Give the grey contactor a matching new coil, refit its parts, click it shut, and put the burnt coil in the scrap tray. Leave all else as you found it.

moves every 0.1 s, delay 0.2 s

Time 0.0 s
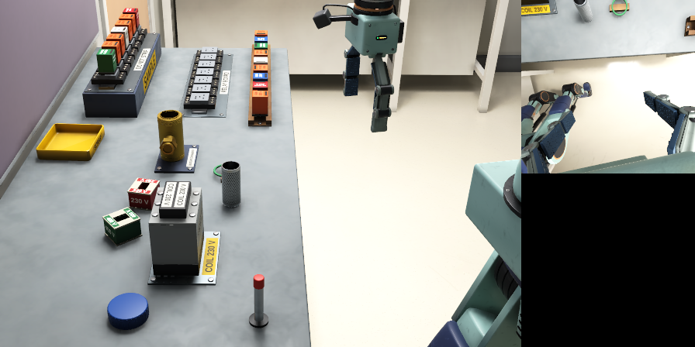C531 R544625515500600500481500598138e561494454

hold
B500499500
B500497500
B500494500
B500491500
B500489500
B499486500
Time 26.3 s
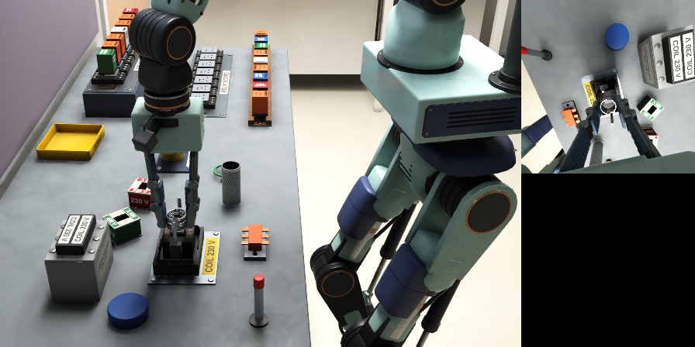C531 R465641462500600500400500501031e507508504

R537478481
R546492476
R546505476
R540523479
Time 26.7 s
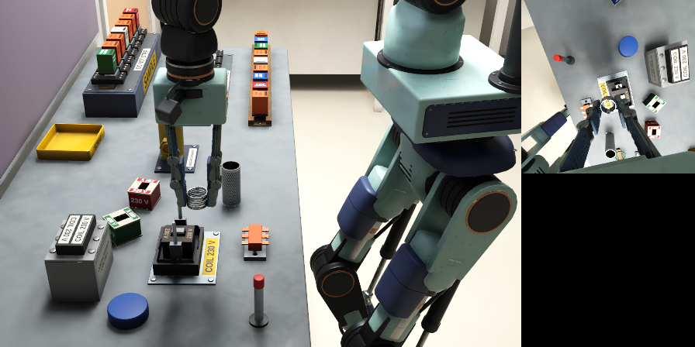C531 R476629456499600500400499501031e517500505

R531537483
R519544490
R510544495
R504538499
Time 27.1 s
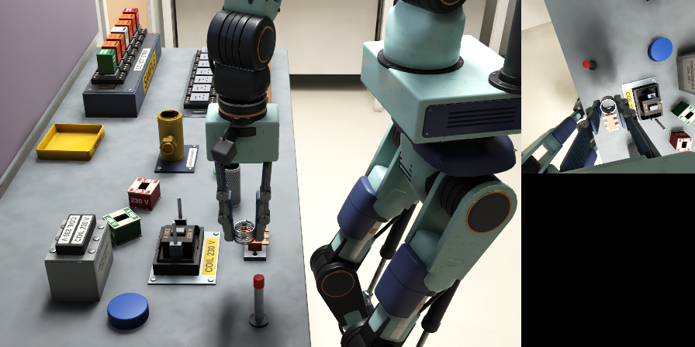C531 R492641447500600500400500501031e520501495

R501529500
R500518500
R500512500
hold
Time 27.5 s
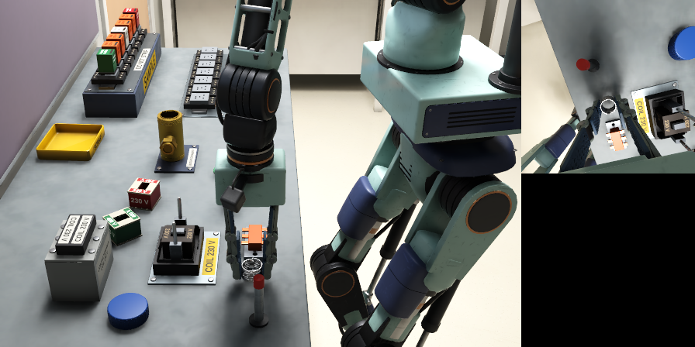C531 R494657447500600500400500501031e514512486

hold
hold
R500500500500500500519
R500499500
R500498500
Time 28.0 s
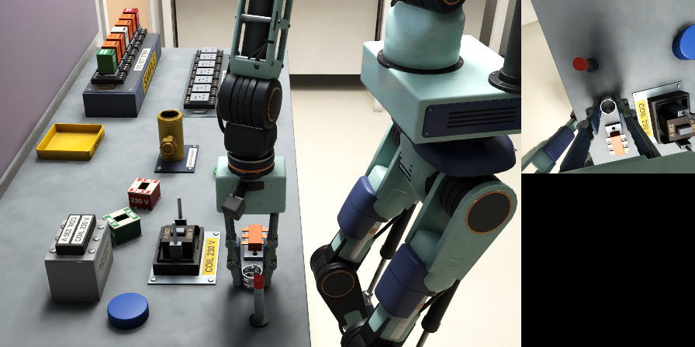C531 R494659446500600500400500501031e514512485

R500497500
R500492500
R499485500
R498473501
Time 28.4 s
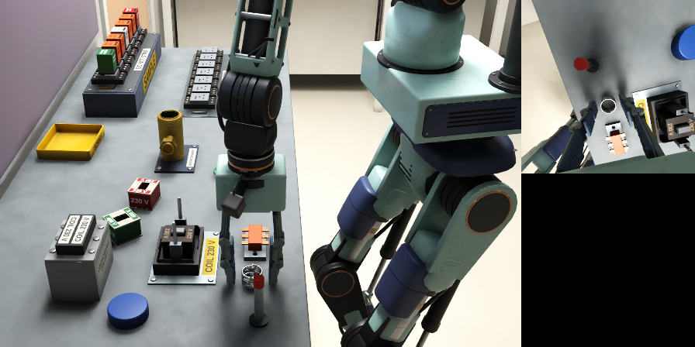C531 R494657446500600500400500501050e515511486

R496462502500500500518
R491456505
R484456508
R473464514
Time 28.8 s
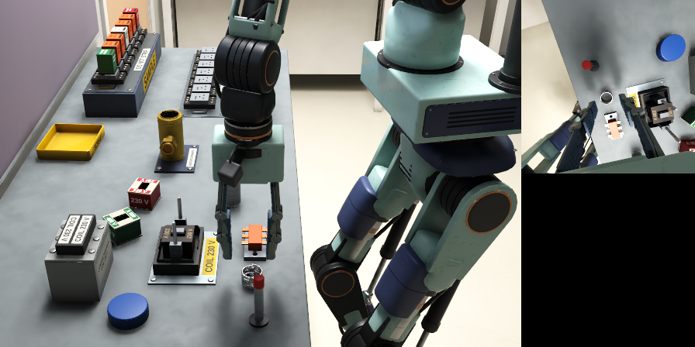C531 R492641448499600500400499501059e519502494

R465476519
R458489522
R457502522
R463514519
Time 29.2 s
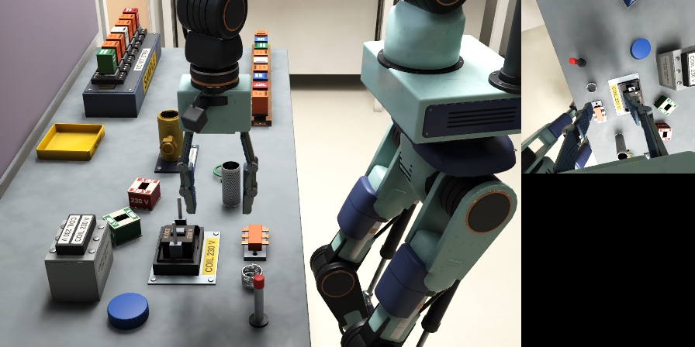C531 R477630456500600500400500501068e518499504

R472523515
R484530508
R495534503
R500530499
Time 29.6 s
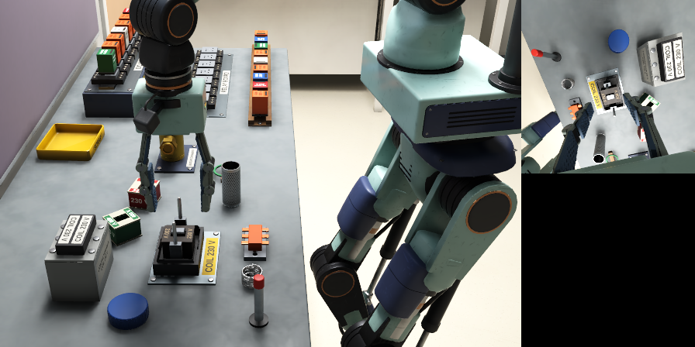C531 R465637462500600500400500501068e510504506

R500524500
R500516500
R501509499
R500504499
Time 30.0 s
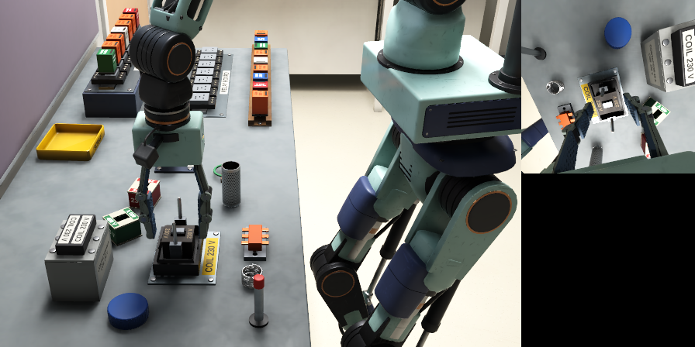C531 R465650462500600500400500501069e504512502

hold
R500500501
R501500501500500500474
hold
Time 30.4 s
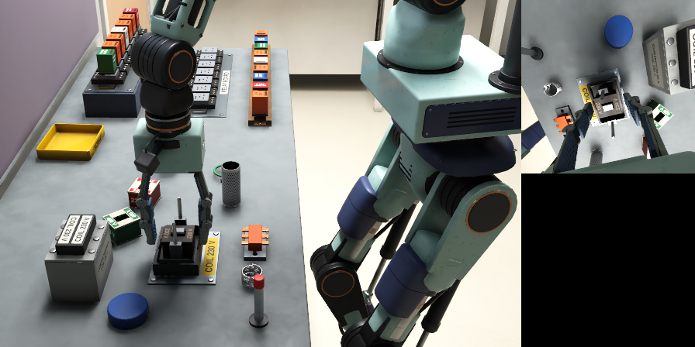C531 R465651462500600500400500501068e504513502

hold
hold
hold
R500500500500500500491
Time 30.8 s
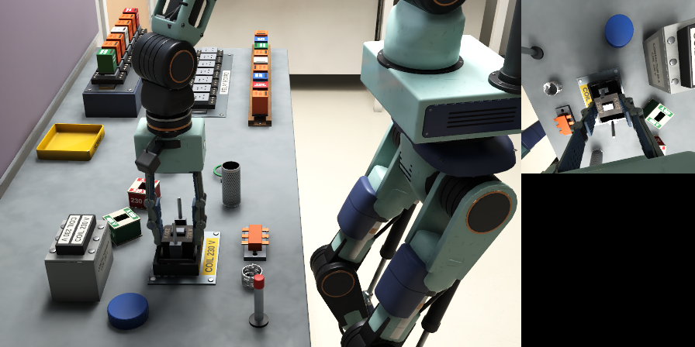C531 R465651462500600500400500501048e504513502

hold
hold
R500492500
R500483500
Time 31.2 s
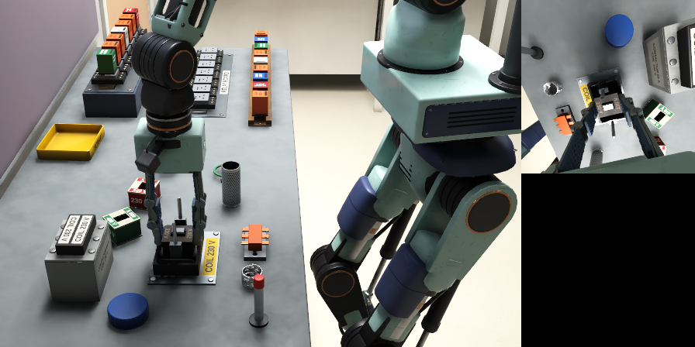C531 R465651462500600500400500501047e504513502

R500472500
R499464499
R499461500
R497462503
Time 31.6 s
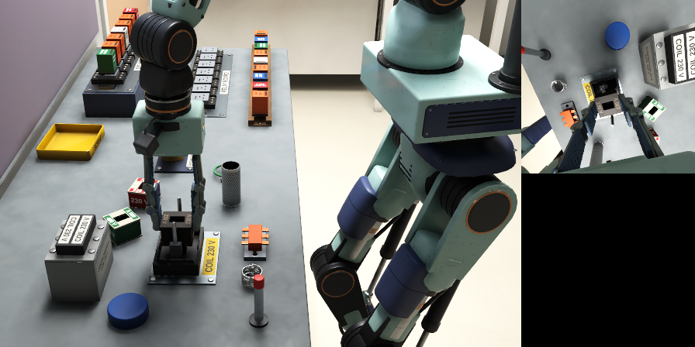C531 R465640462500600500400500501047e508507505

R486469515
R473476528
R465486537
R463494540
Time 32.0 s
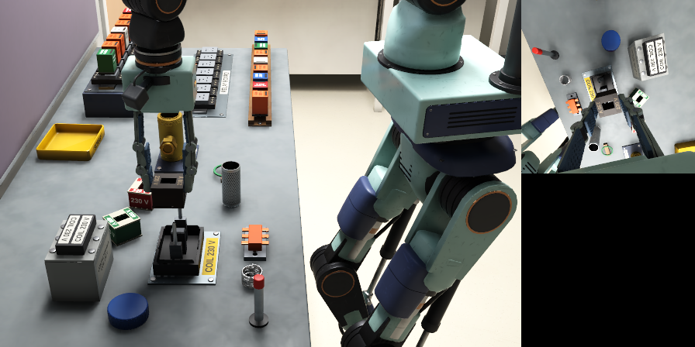C531 R461627467500600500400500501047e512502510

R463499541
R463500541
R463500540
R463501540
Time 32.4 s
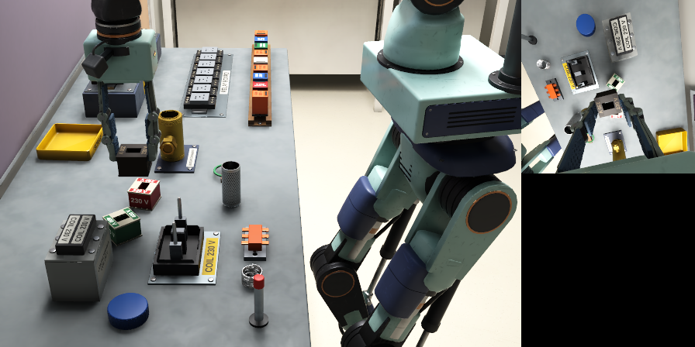C531 R445625484500600500400500501047e508504519

R464505539
R465512538
R470525534
R476537526
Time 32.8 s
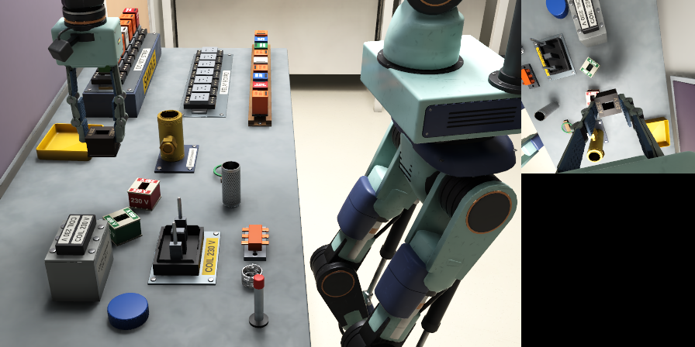C531 R427627504501600500400501501047e498513529

R484542516
R492542508
R498535503
R500528500
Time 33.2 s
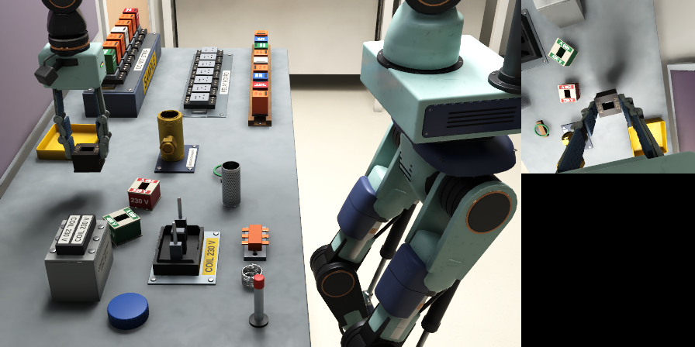C531 R419643512501600500400501501047e491523531

R501518499500500500500
R500511499
R500504500
hold
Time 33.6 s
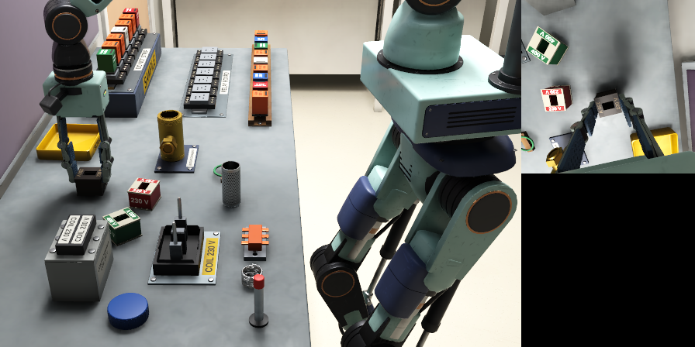C531 R419654513500600500400500501047e487532531

hold
R500501500500500500521
R500500500
R500499500
R500497500
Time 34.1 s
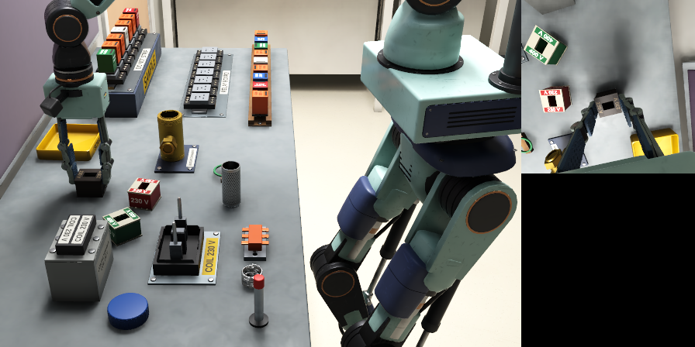C531 R419654513500600500400500501048e487531531

R500493500500498500500
R500488500500496500500
R501481499500491500500
R503476499500486499500
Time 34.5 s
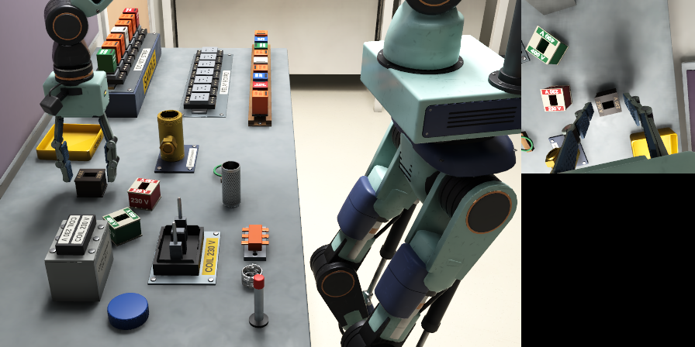C531 R419652513500600500400500499068e488530532

R504474499500484499500
R506475498500482500500
R508478497500482500500
R510481496500482500500
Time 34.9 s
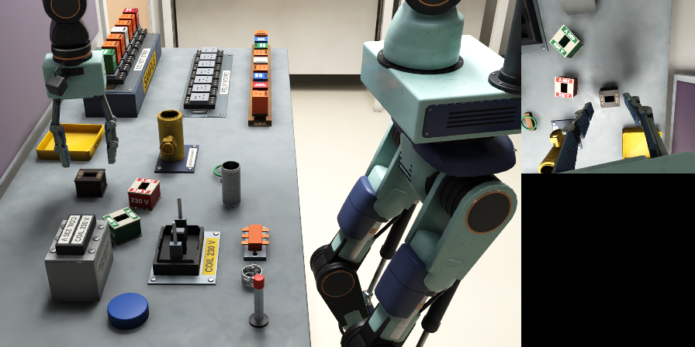C531 R420643512500600500402500481068e490525533

R511485495500482500500
R514487494500482499500
R517490493500482499500
R519494493500482500500
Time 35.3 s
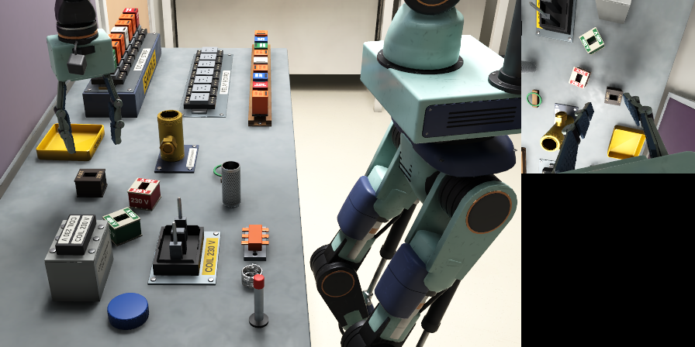C531 R424634511499600500411500455068e495518535

R520498492500482500500
R520501492500483499500
R519503492500483499500
R517505494500482499500
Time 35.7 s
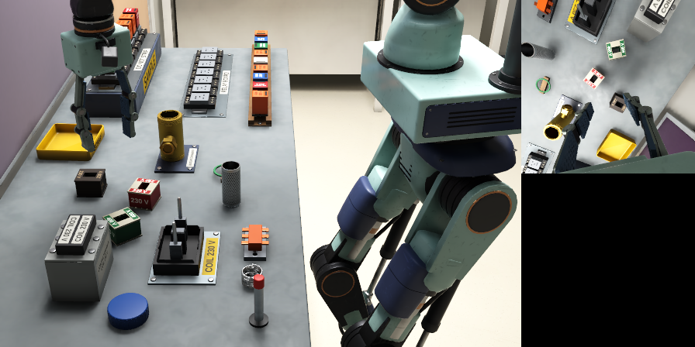C531 R433631507500600500429500429068e500512537

R515508494499482500500
R514512495499482500500
R512516496500483500500
R510520496500484499500
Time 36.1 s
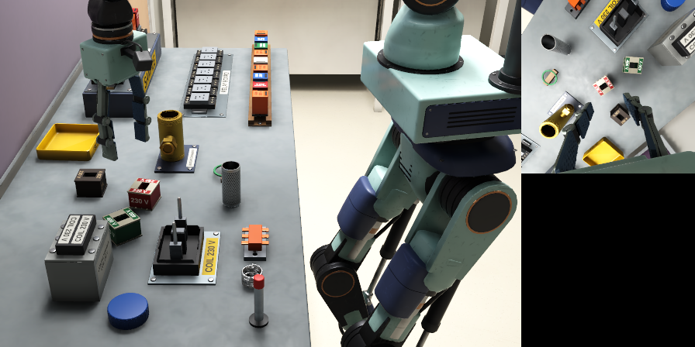C531 R440634504500600500448500414068e501511538

R507520497500486499500
R504518499500489500500
R501513499500493500500
R500509500500496500500
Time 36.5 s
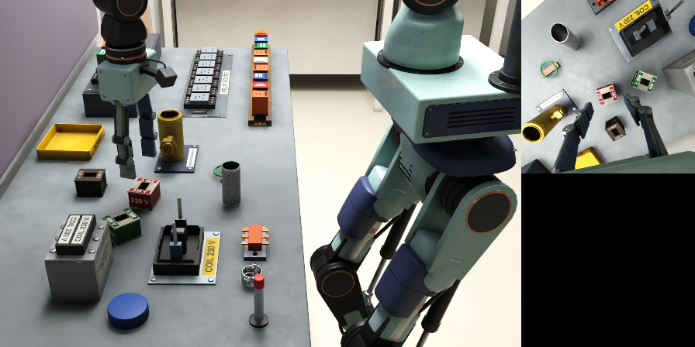C531 R444642503501600500471500404068e499514539

R500505500
hold
hold
hold
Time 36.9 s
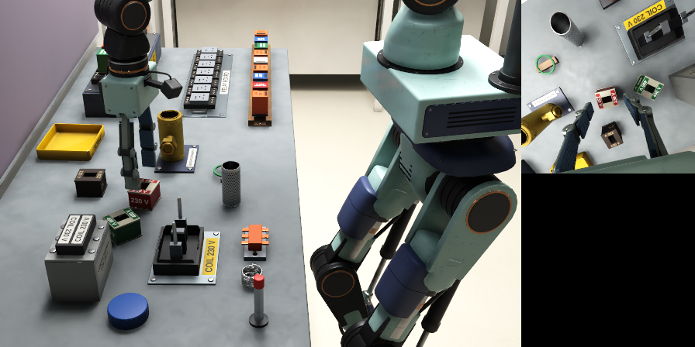C531 R445646502500600500478500402068e497516539

hold
R500505501
R501510502
R501515501500501500500
R502516500
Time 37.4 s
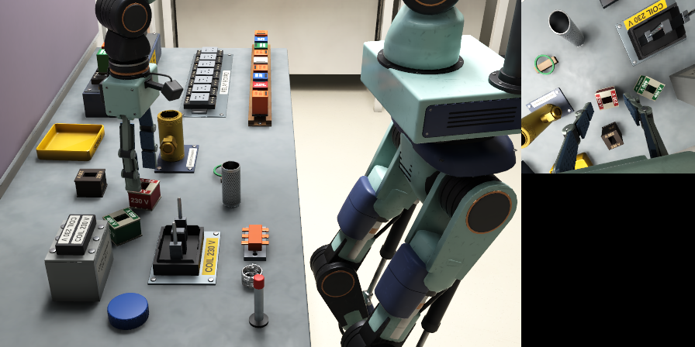C531 R445648503500600500478500402068e496517539

R501512500
R500508500
hold
hold
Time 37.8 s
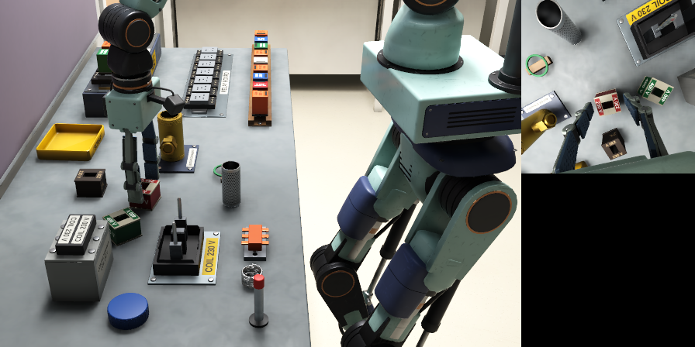C531 R445654503500600500477500403068e494520538

R500499500500500500474
hold
hold
hold
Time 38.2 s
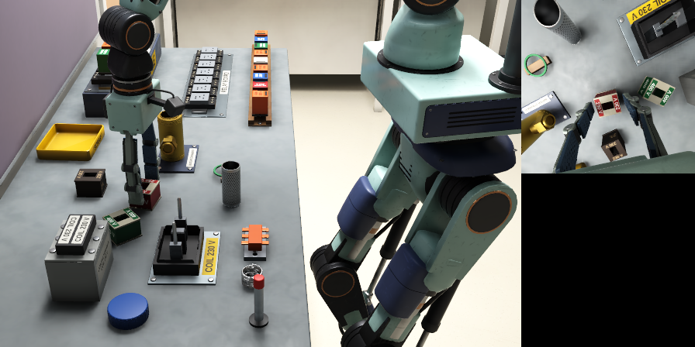C531 R445654503500600500477500403062e494520538

hold
R500500500500500500491
hold
hold
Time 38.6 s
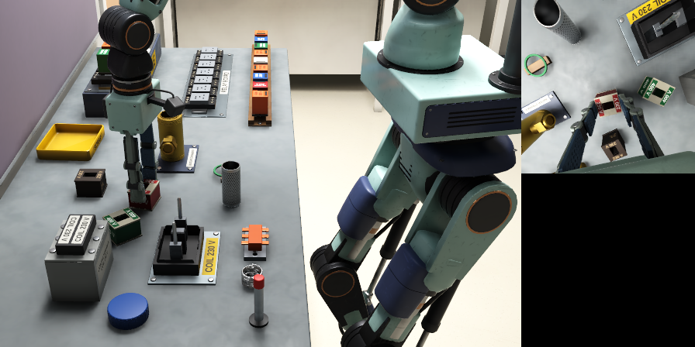C531 R445654503500600500477500403047e494520538

R500493500
R500484500500501500500
R500473499500506500500
R501466498500511500500
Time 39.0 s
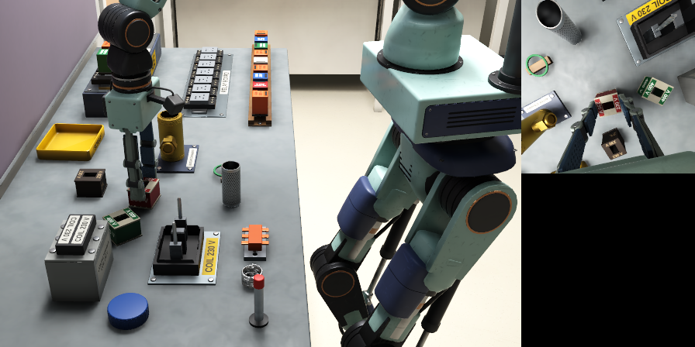C531 R445651503500600500477500403047e495518538

R503464495500515500500
R504466492500517500500
R506472489500518500500
R506475486500518500500
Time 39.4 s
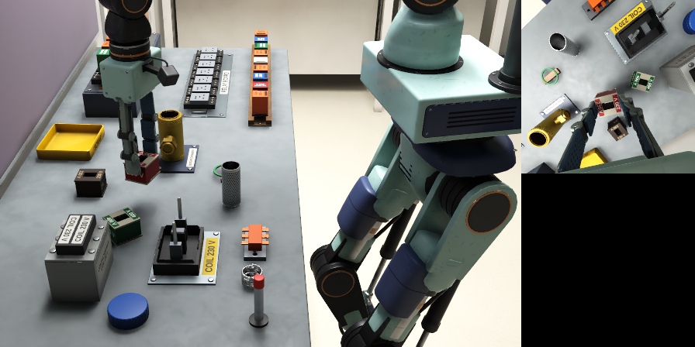C531 R446637501500600500460500408047e501511538

R507480484500518500500
R508486483500518500500
R510489481500518499500
R510491480500517499500
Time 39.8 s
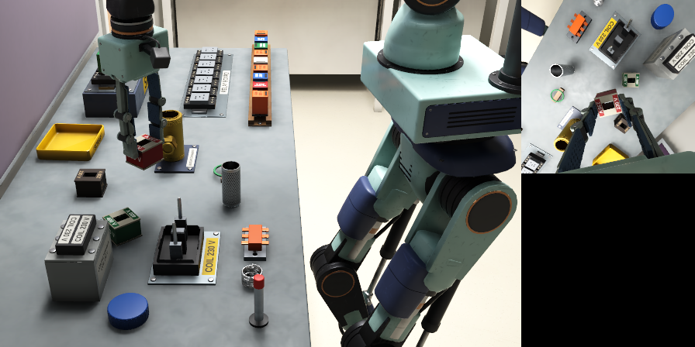C531 R449628495499600500436500423047e507504533

R511494478500517500500
R512496476500517500500
R512498474500518500500
R512500474500518500500
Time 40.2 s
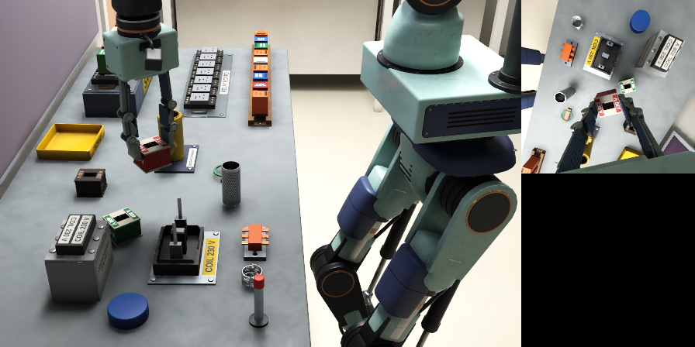C531 R454624485500600500418500443047e510501527

R512501475500518500500
R511501478500517500500
R510502480500517500500
R509503482500518500500
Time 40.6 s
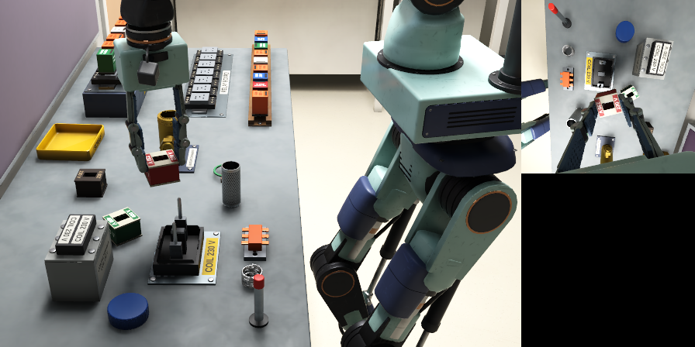C531 R459624474500600500405500468047e512500519

R510508479500517500500
R511515477500515500500
R508522484500510500500
R503525494500505500500
